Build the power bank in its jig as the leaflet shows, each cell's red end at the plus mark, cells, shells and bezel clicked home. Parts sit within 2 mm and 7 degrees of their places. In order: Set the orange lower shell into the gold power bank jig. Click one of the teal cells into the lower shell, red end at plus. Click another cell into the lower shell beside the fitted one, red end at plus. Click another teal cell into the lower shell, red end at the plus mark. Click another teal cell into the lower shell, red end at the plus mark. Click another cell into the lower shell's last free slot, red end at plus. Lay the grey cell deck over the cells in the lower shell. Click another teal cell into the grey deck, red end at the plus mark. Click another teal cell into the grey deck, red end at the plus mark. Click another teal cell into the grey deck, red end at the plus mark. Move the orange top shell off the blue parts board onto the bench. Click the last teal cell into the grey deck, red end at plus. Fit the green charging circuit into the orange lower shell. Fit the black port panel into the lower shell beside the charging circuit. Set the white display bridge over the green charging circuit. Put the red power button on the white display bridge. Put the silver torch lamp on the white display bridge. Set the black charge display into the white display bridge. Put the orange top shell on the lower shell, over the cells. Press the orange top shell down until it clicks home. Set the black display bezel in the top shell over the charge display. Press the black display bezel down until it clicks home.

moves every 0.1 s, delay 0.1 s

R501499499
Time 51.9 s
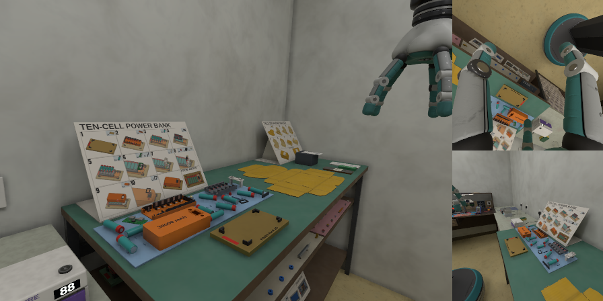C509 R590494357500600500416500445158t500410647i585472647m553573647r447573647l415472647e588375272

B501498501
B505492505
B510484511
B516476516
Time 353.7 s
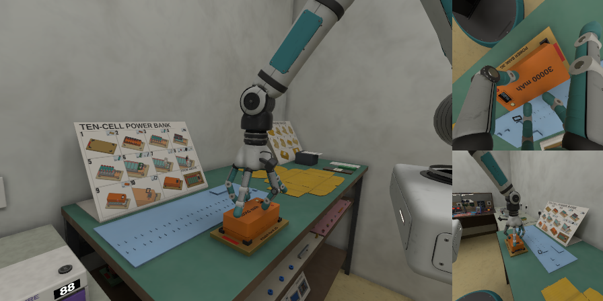C509 R519554390500600499424500565059t500462646i611464631m522530646r478530646l389464631e578414357

hold
R501498500
hold
R501501500
R502506499
R502509499
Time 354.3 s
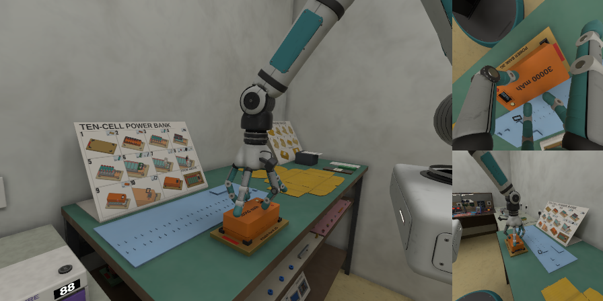C509 R519554390500600500424500565059t500462646i611464631m522531646r478530646l389464631e577414357

R501510500
R502510500
R502514500
R502516500t500503500i501500499m498498500r502498500l498499498
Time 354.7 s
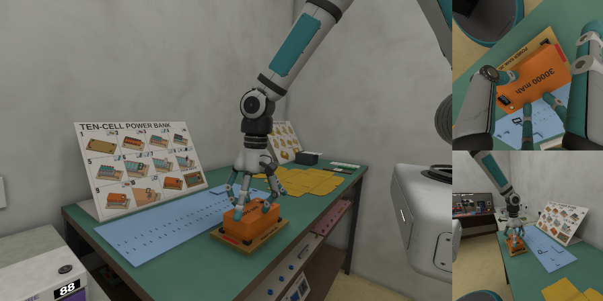C509 R519556389499600500424500565059t500462646i611464631m522530646r478530646l389464631e575415358

Rt500511497i498500501m494492498r506493498l501500501
Rt500520493i496501503m489486495r510486495l503501503
Rt500528487i495501504m485479490r515480490l506502505
R501513500t500522490i496502503m489484493r511485493l507502506
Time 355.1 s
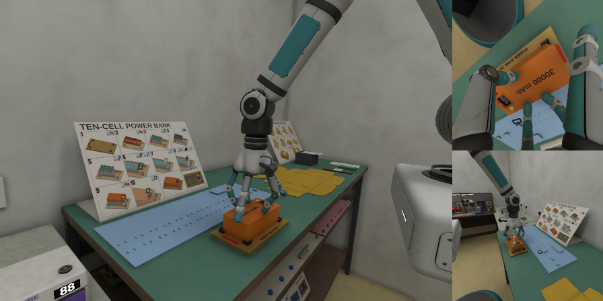C509 R519557389499600500424500565039t500473642i606466636m517523642r483522642l391465633e575415358

R503509499500500499500t500504500i497501503m497496500r503497500l507502505
R504505498t500476512i510497492m514520511r486520511l494498494
Rt500472512i511496491m519527512r482527512l491497492
Rt500468512i508497493m522530512r479530512
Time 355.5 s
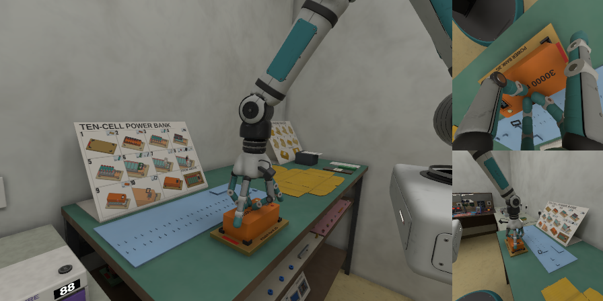C509 R519558390499600500424499565019t500483638i606466636m510514638r490515638l394466635e575415358

R500502501500500500500t500471509i504499496m521529510r479528510
Rt500475507i503499497m520527508r480526508
Rt500482503m516522505r484522505
Rt500489501
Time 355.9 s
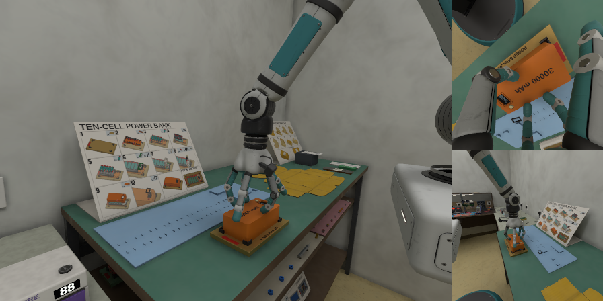C509 R519556390499600501424498565068t500459646i612464630m526535648r475534647l388463630e576415357

Rt500493500m498498499r495508501
Rt500495501m490486497r508489498
R503506499t500492502m494492498r506491498
R503501499t500510500i498501502m498498497r504495496l502501502
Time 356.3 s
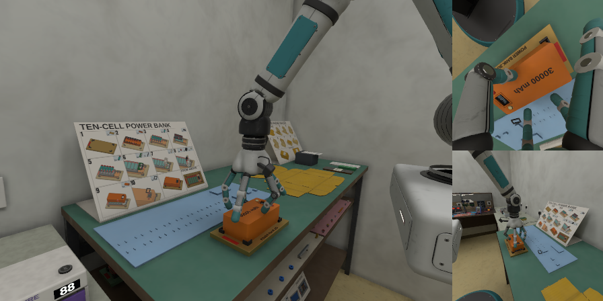C509 R519557390500600500424501565074t500460643i613463629m527538648r471539649l388463629e575415358

R502494499t500527495i495502505m495493496r506491495l506502505
R502490500t500519496i494502505m494492496r506492496
R501488500t500511496i494502505m493491497r507491497l506502505
R501491500t500480506i504499496m500500502r500500502l495498496
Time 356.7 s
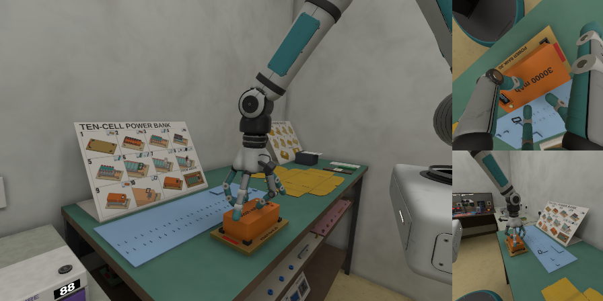C509 R519554390500600500424500565050t500480640i608465634m523532644r477532644l393465634e577414357

Rl494498495
Ri506498495
hold
Rt500500501m500499500
